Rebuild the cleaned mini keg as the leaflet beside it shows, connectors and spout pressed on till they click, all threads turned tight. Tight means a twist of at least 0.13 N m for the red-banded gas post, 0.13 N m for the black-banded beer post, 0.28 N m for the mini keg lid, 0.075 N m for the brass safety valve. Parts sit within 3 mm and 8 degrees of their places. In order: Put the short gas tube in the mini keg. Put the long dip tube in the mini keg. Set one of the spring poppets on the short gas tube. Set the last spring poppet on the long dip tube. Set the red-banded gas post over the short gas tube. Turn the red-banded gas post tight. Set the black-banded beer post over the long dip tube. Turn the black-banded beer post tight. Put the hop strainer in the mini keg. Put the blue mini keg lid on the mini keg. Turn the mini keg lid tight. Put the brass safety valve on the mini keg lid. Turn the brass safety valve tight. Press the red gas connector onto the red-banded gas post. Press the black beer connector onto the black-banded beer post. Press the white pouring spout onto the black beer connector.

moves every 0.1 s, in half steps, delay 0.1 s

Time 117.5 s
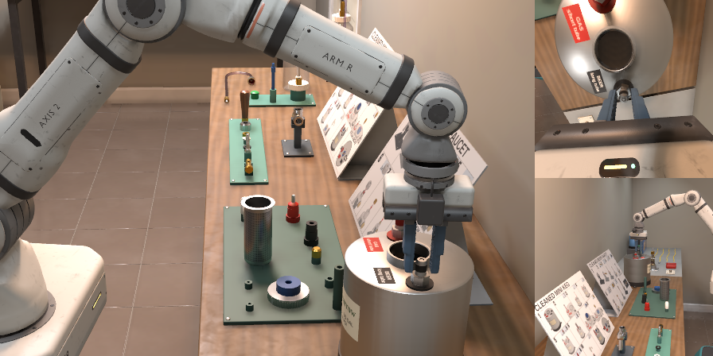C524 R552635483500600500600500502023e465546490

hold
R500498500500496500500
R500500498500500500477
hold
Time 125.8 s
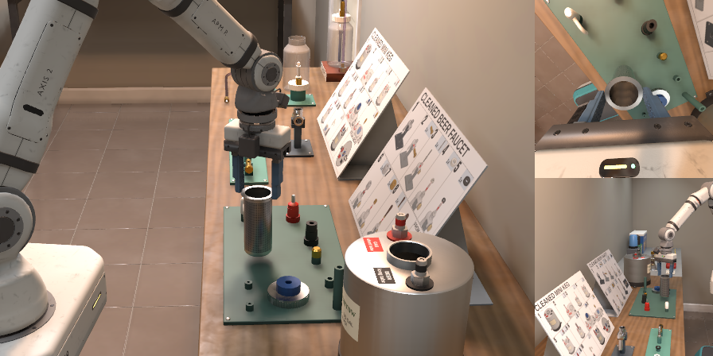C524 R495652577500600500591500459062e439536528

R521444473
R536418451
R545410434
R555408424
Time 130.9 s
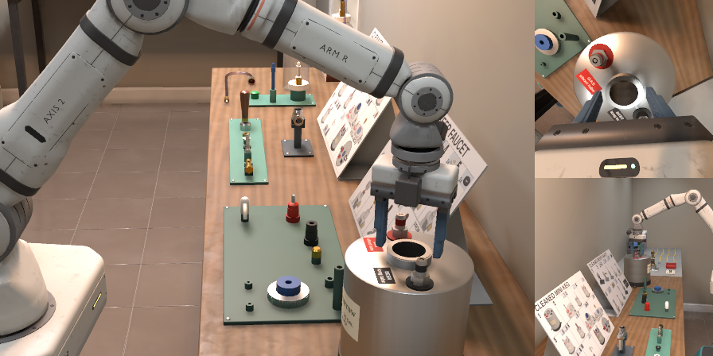C524 R551636500500600500592500460071e464545497

R463448537498440500500
R450462554500416500500
R444478560500408500500
R442492562500406500500
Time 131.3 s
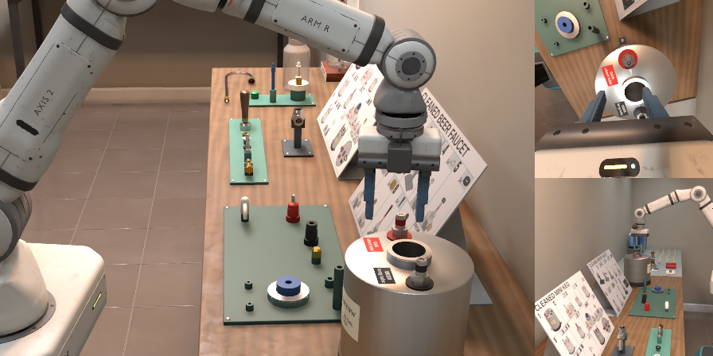C524 R544626507500600500600500496060e456539500

R440504562500406502500
R438514562498406502500
R438524564500406500500
R440536564500406500500
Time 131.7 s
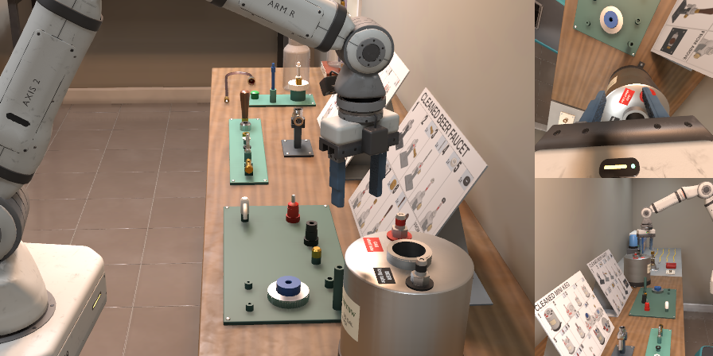C524 R531627520500600500580500560060e446534504

R440548562500408502500
R442562562500408502500
R444578560500410500500
R450594554500418500500
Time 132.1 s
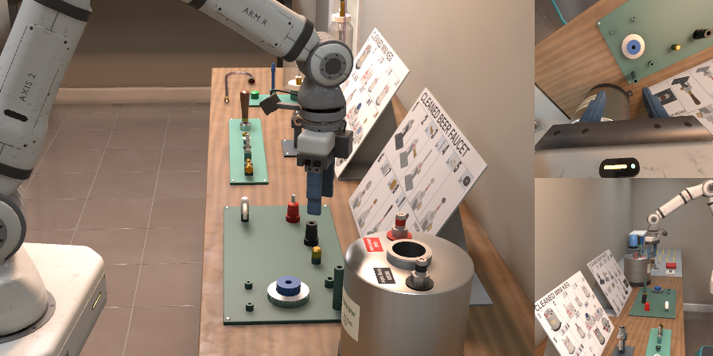C524 R517639535500600500516500599060e442533510

R458604544500430500500
R469608531500446500500
R481606521500468500500
R488590510500484500500
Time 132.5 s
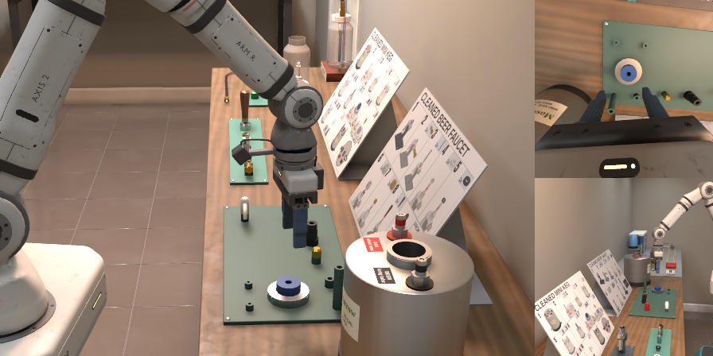C524 R510658542500600500473500596060e447536515

R496562504
R498532500
R500512500
R500502500
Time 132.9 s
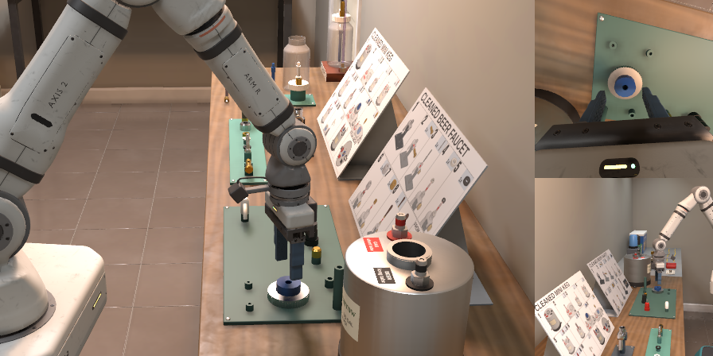C524 R508672544500600500466500594060e455541519

hold
hold
hold
R500520502
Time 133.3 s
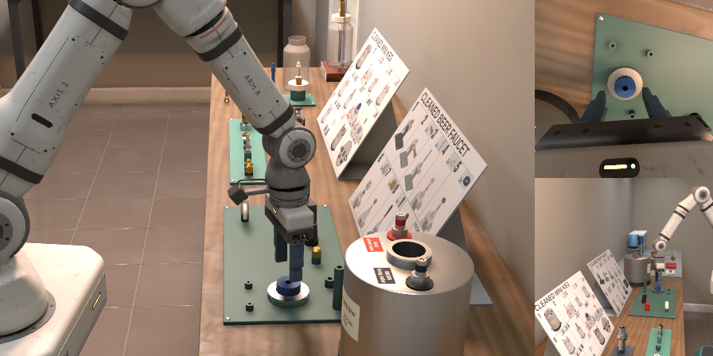C524 R508672544500600500467500594060e455542519

R500540504
R500548504500500502500
R502538502
R500520500
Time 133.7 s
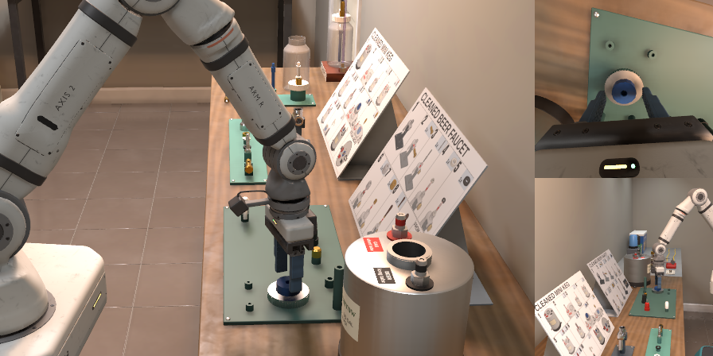C524 R509679544500600500467500594060e459545521

R500506500
hold
R500500500500500500476
hold
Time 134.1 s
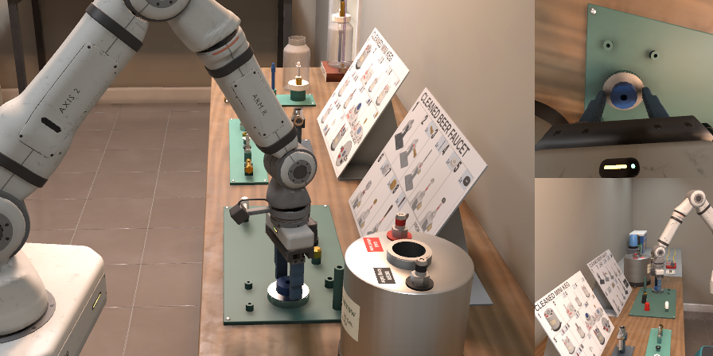C524 R509682544500600500467500594060e461547522

hold
hold
hold
hold
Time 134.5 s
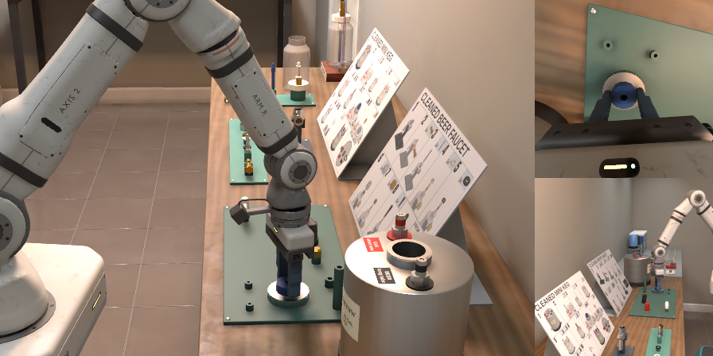C524 R509682545500600500467500594040e461547522

R498498500
R498490500
R500482500
R500476500
R500474500
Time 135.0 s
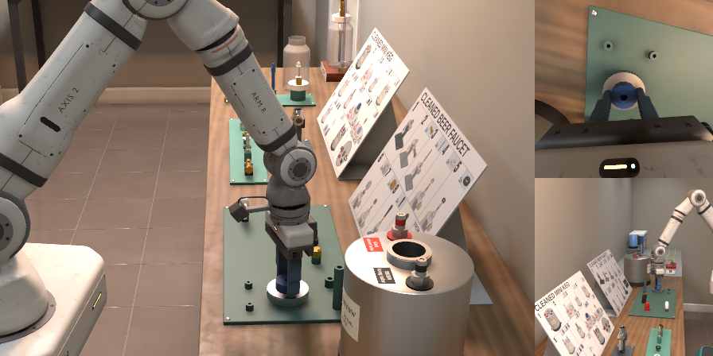C524 R509680545500600500467500594040e460546522

R500482500
hold
hold
hold
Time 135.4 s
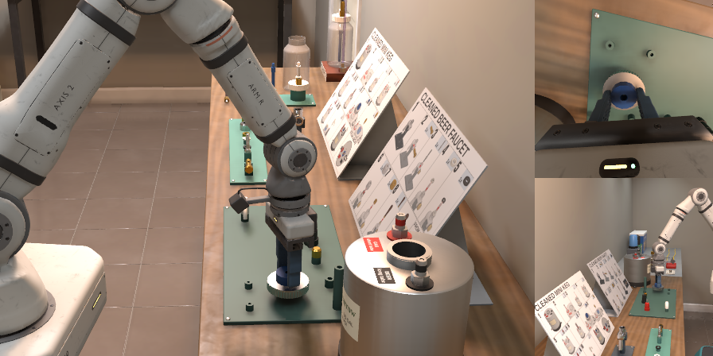C524 R509677545500600500467500594040e458544521

R500468500
R502436498500498500500
R508402490500488498500
R515386481500476500500
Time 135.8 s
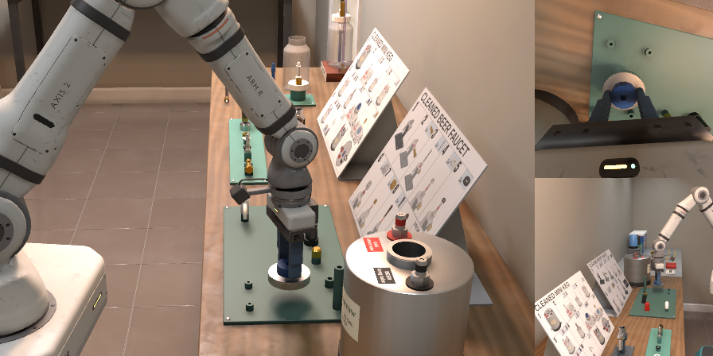C524 R509668544500600500465500594040e451539517

R527378471500454500500
R538384458498436500500
R548392448498420500500
R556402440498410500500
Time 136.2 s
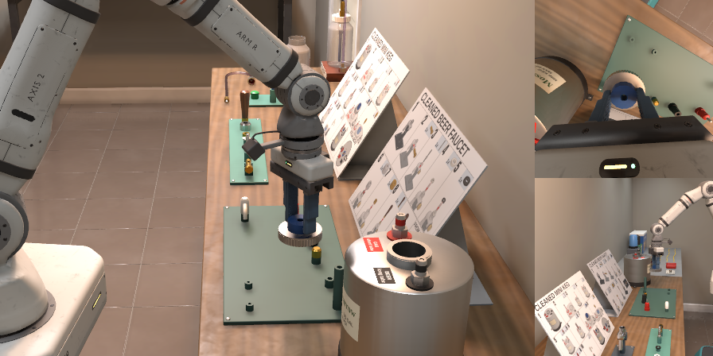C524 R514646539500600500439500579040e443533511

R560416436498404500500
R563426433498402500500
R563438433498402500500
R563450431498402500500
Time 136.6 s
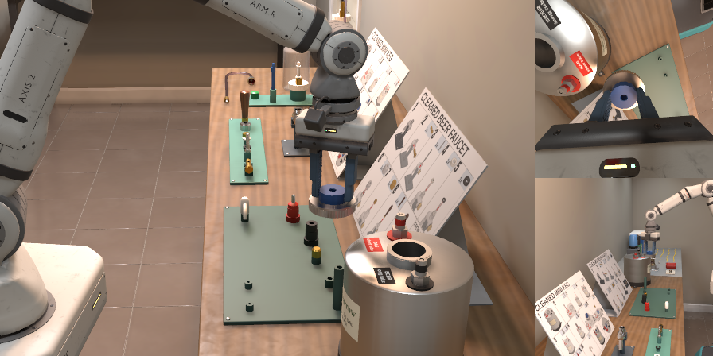C524 R526628526500600500403500524040e444533506

R561462432498402500500
R561472434500400500500
R562486436500400500500
R558502438500404498500
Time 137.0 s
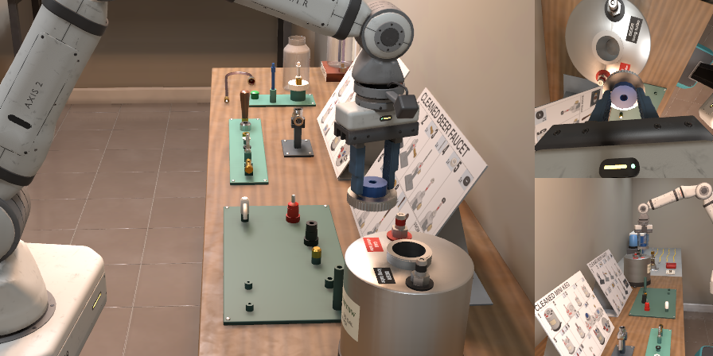C524 R540619512499600500411499454040e451536501

R548526450498420498500
R535542463498440498500
R519538481500466500500
R506522494500488500500
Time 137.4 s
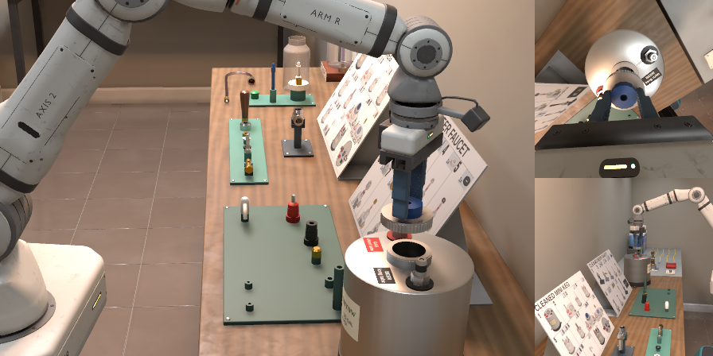C524 R550624501500600500451500413040e460542497

R500508498
R498502500
hold
hold
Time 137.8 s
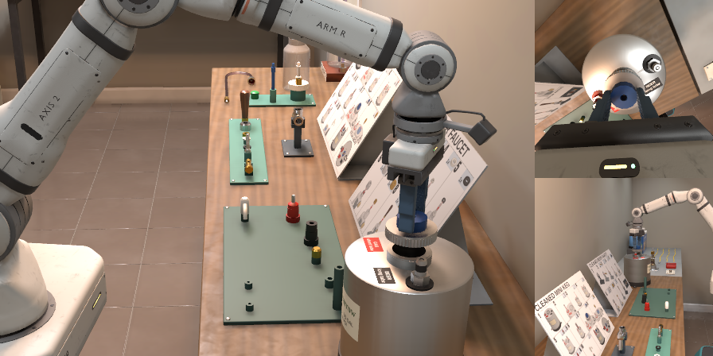C524 R551627500500600500456500410040e461543497

R498506500
R500516498
R500522498
R502522500
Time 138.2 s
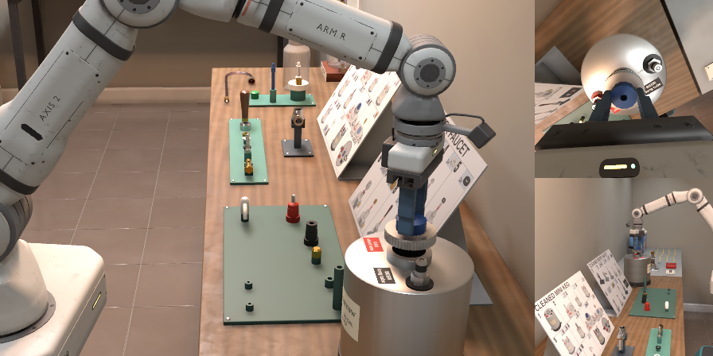C524 R551628500500600500455500410040e462543497

R500518500
R498514500
R498510500
R500510500
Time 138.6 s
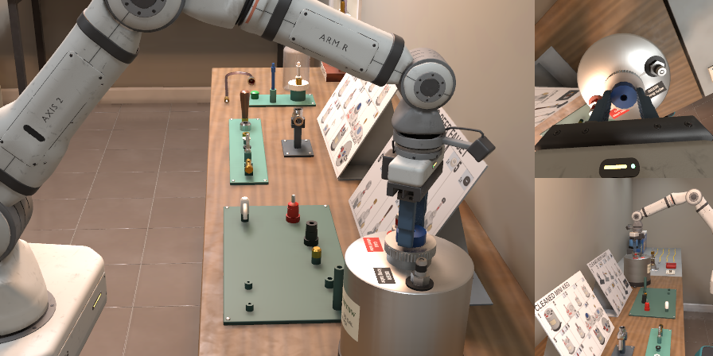C524 R551633500500600500455500411040e463544497

hold
hold
R500502500500544500500
R500502500500588500500
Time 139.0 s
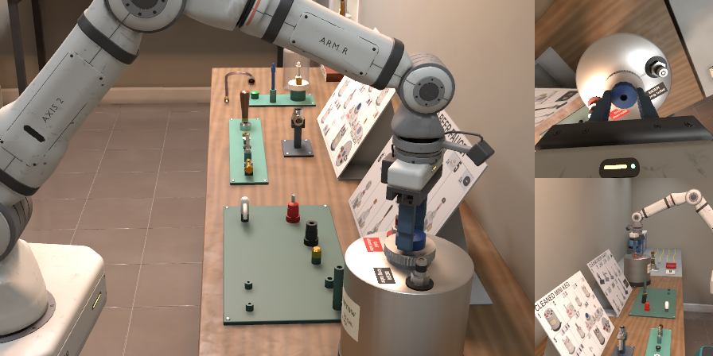C524 R551634500500600500455500411040e463544497

R500502500502608500500
R500502500502608500500
R500502500502610498500
R500502500502610498500
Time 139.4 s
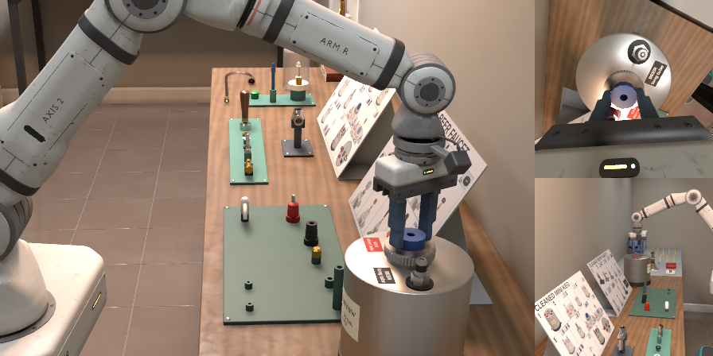C524 R551634500499600500409499459040e464545497

R500502500502610498500
R500502500502610498500
R500502500502610498500
R500502500502610498500
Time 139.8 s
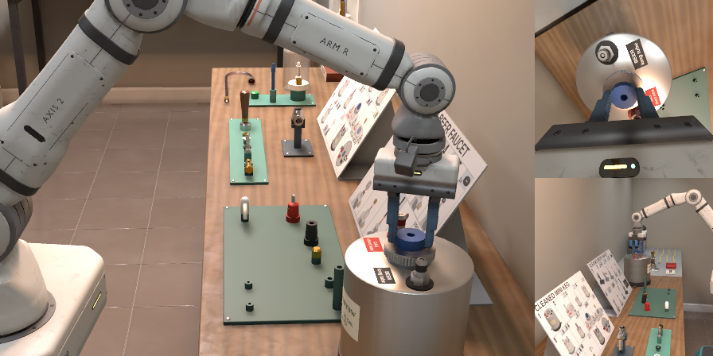C524 R551634500500600500407500536040e464544497

R500502500500610498500
R500502500500610500500
R498502500500610500500
R498502500500610498500
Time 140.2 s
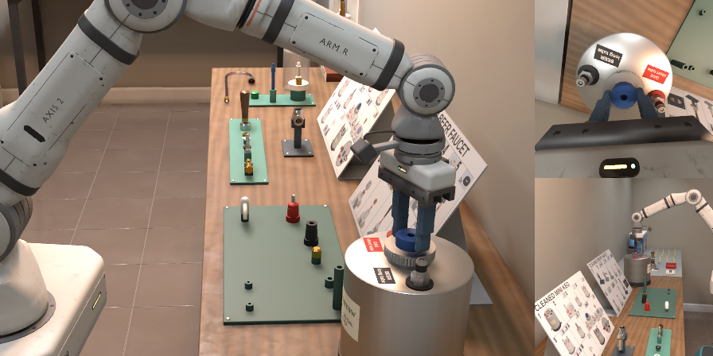C524 R551634500500600500461500592040e464544497

R498502500502610498500
R498502500502608500500
R498502500502608500500
R498502500502610500500
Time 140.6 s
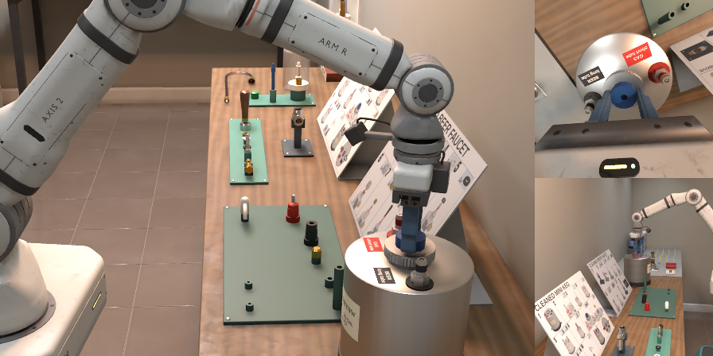C524 R551634500500600500538500593040e463544497

R500502500502610500500
R500502500502608498500
R500502502502608498500
R500502502502610498500
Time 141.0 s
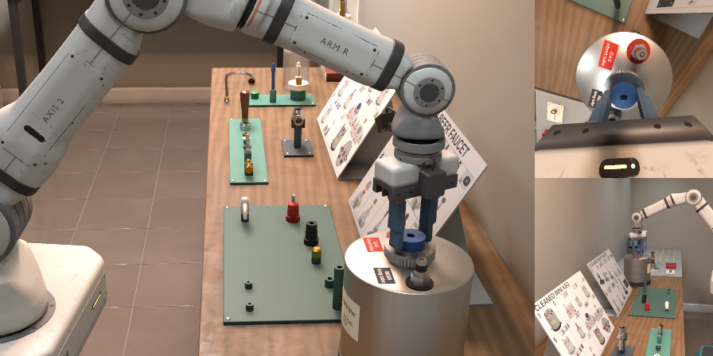C524 R551634500500600499592501539040e464545497

R500502502502610498500
R500502502502610498500
R500502502502610498500
R500502500502608498500
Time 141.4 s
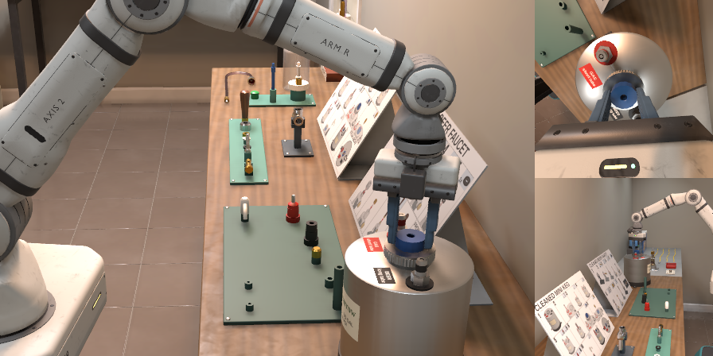C524 R551634500499600499592501461040e464545497

R500502500500608498500
R500502500500602498500
R500502500500566498500
R500502500500526498500
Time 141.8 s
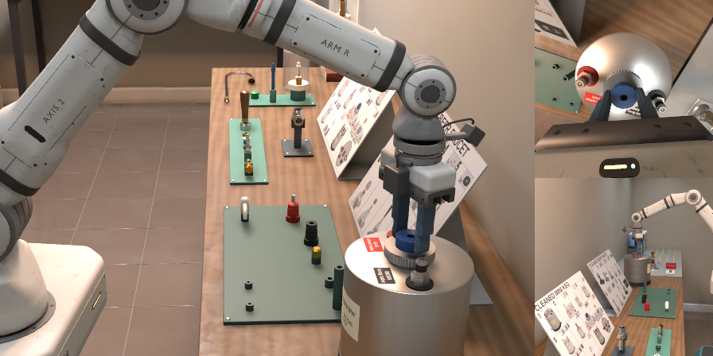C524 R551635500499600500539500408040e464545497

hold
hold
R500498500500500500500
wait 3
R500500500500500500510
hold
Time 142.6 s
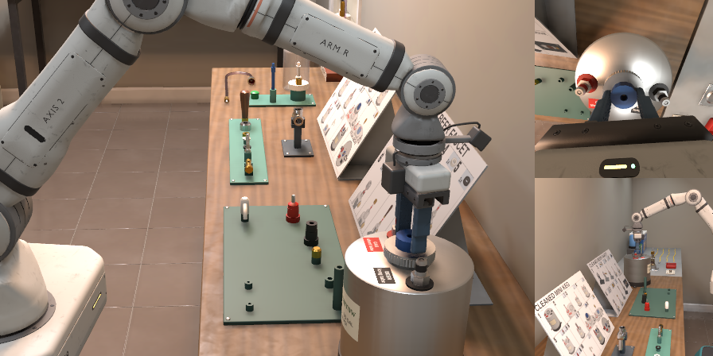C524 R551635500499600500528500404040e464545497

hold
hold
R500500500500496500500
R500500500500464500500
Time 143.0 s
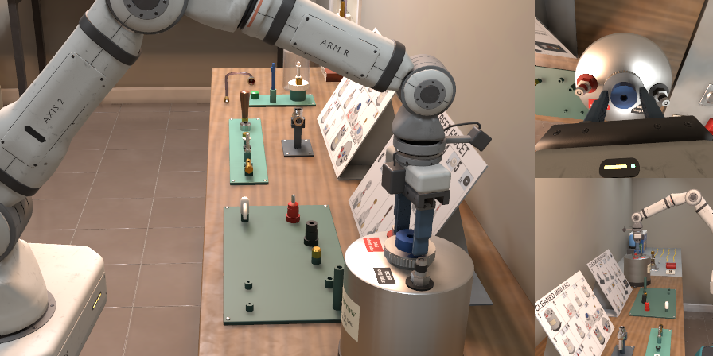C524 R551635500499600500528500404050e464545497

R500502500498424500500
R498502500498400500500
R498500500500394500500
R500498500500394500500
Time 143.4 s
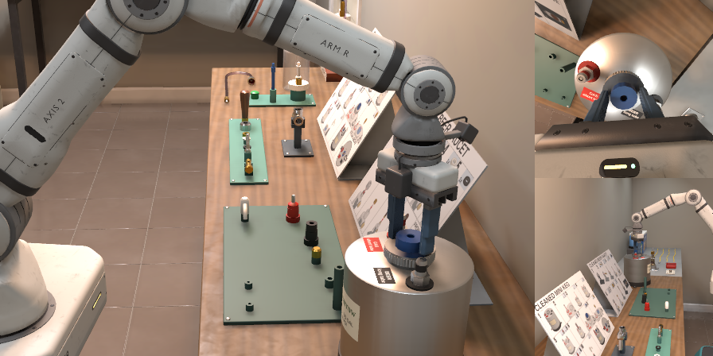C524 R551635500500600499567500426050e464545497

R500500500500394500500
R500500500500394500500
R500500500500394500500
R500498500498392500500
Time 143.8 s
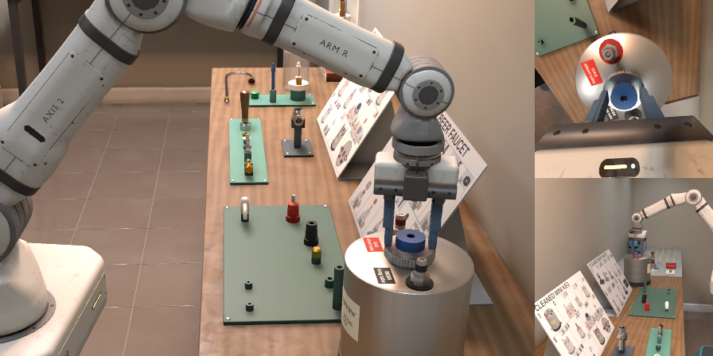C524 R551635500500600500600500494050e464544497

R500500500498392500500
R500500500500394500500
R498500500500394502500
R498500500498394500500
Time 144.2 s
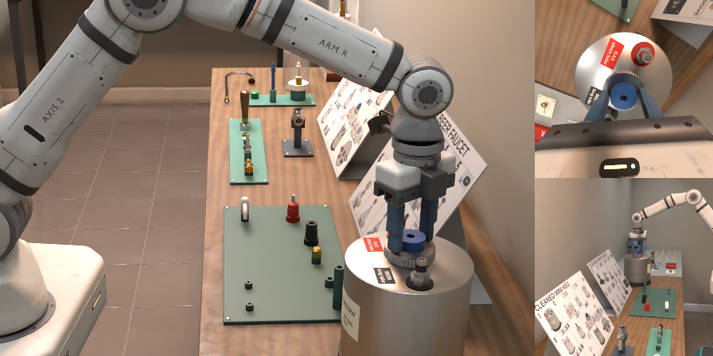C524 R551635500500600500576500565050e463544497

R500500500498394500500
R500498500500394500500
R500498500500394502500
R500500500498394500500
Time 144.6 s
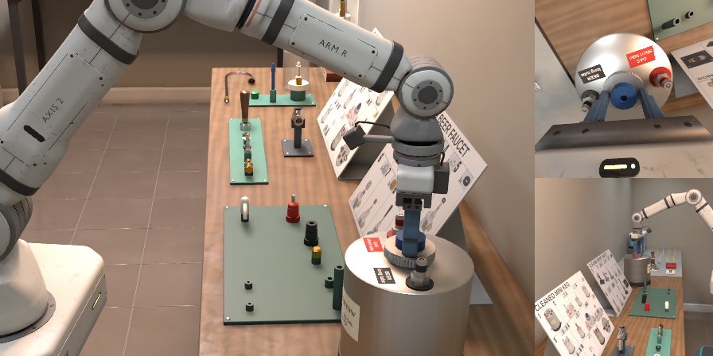C524 R551635500500600500509500600050e463544497

R500500500498394500500
R500500500500394500500
R500500500500396500500
R500500500498428500500
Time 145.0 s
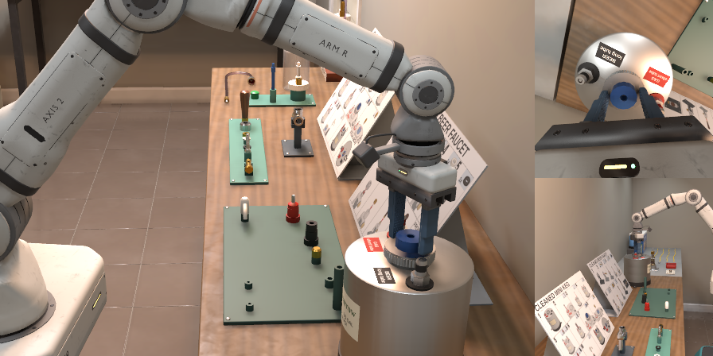C524 R551635500500600500437500578050e464545497

R498498500498468500500
hold
R500500500500500500485
R500500500
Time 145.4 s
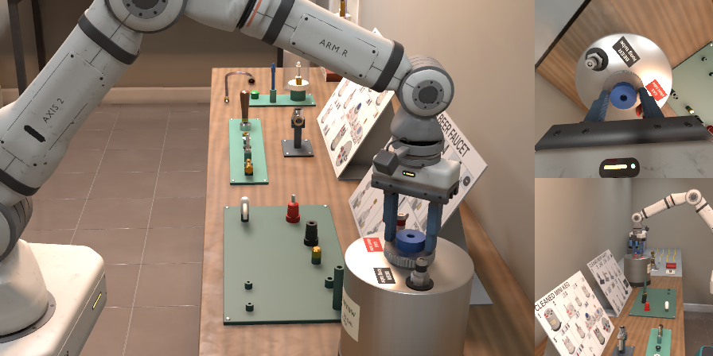C524 R551635500500600500415500553050e463544497

hold
hold
hold
hold
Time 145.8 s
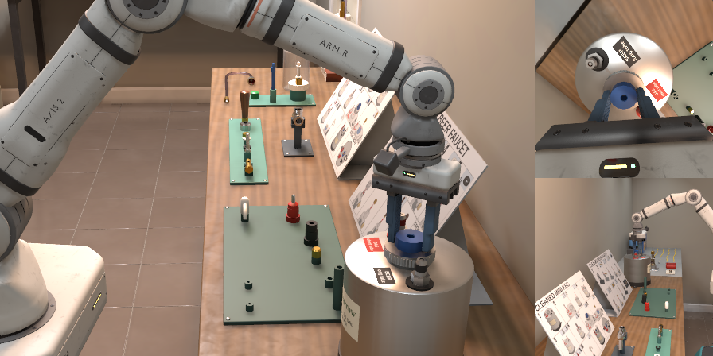C524 R551635500500600500415500553042e464544497

R498500500500504500500
R498500500502536500500
R498500500502576500500
R498500500502600500500
R498500500502606500500
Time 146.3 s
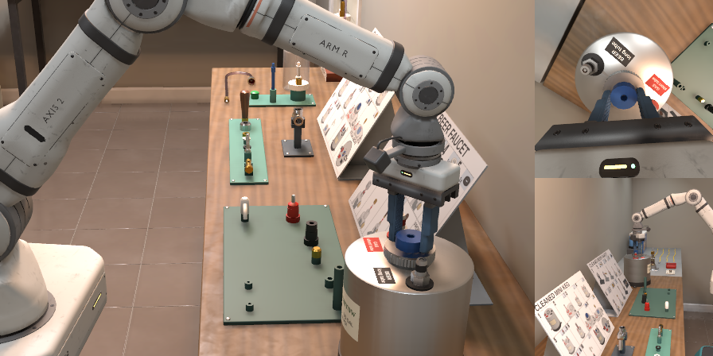C524 R551635500500600500432500573041e463544497

R498500500502606500500
R498500500502606500500
R498500500502608500500
R498500500502608500500
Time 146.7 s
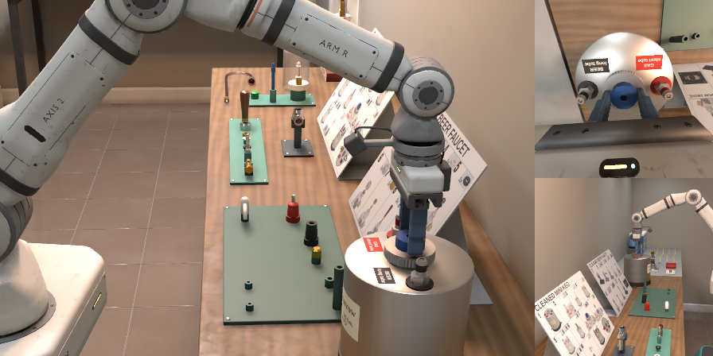C524 R551635500500600500502500600041e464544497

R498500500502606500500
R498500502502606498500
R498500502502608498500
R498500502502608498500
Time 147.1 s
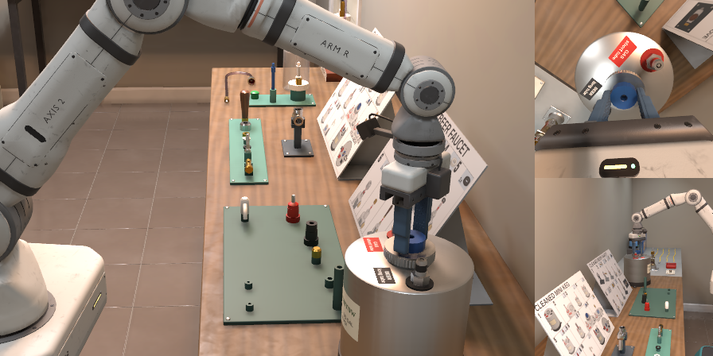C524 R551635500500600499571501571041e464545497

R498500502502606498500
R500500502502606498500
R500500502502608498500
R500500502502608496500
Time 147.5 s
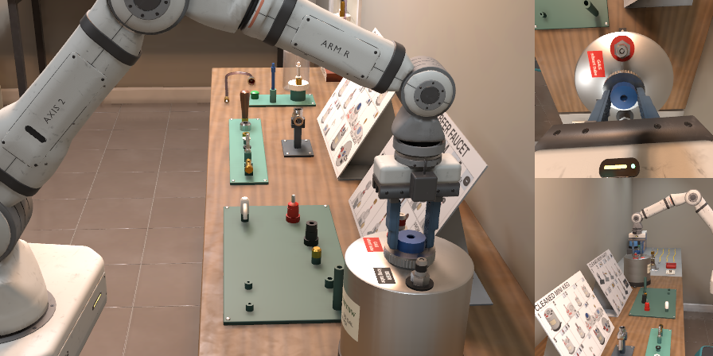C524 R551635500499600499600501501041e464545497

R500500502502606496500
R500500502502606496500
R500500502500606498500
R500500502500604498500
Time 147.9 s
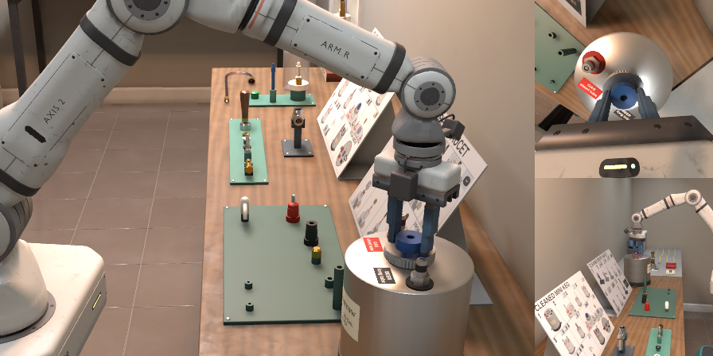C524 R551635500499600500572500431041e464545497

R500500500500572498500
R500498500500532498500
hold
hold
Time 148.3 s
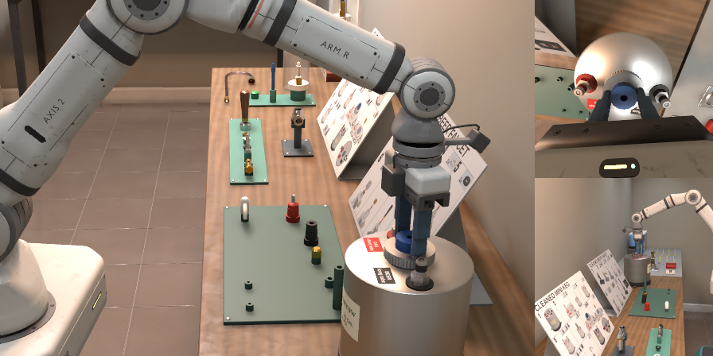C524 R551635500499600500529500404041e464545497

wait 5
R500496500500500498510
R500496500500500498509
hold
hold
